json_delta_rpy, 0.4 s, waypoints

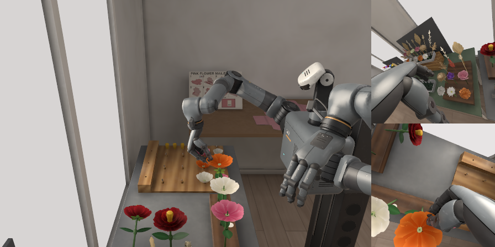R 469 0 255, -68 32 -66, 62 -23 -75, 0, tips 17 39 124, 24 53 125, 6 53 125, -13 41 60. L 299 478 472, 0 0 -100, -82 -58 -1, 96, tips 17 13 122, 29 -106 123, 6 -107 125, -18 -107 121. Base. Camera 594 1067 910, -3 -91 -42, -100 4 -1

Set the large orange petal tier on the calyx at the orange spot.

{"right": {"position": {"x": -2.0, "y": 0.1, "z": -4.0}, "rotation": {"roll": 0.0, "pitch": 0.0, "yaw": -0.1}, "thumb": {"thumb_x": 0.9, "thumb_y": 6.0, "thumb_z": -2.3}, "index": {"index_x": 0.1, "index_y": -3.9, "index_z": -1.4}, "middle": {"middle_x": 0.0, "middle_y": -2.9, "middle_z": -1.3}, "ring": {"ring_x": 0.2, "ring_y": -0.5, "ring_z": 0.7}}, "left": {"position": {"x": 0.1, "y": -0.2, "z": 0.1}, "rotation": {"roll": 0.1, "pitch": 0.3, "yaw": -0.4}}, "base": {"forward": 0.1, "left": 0.0, "turn_left": 0.0}}
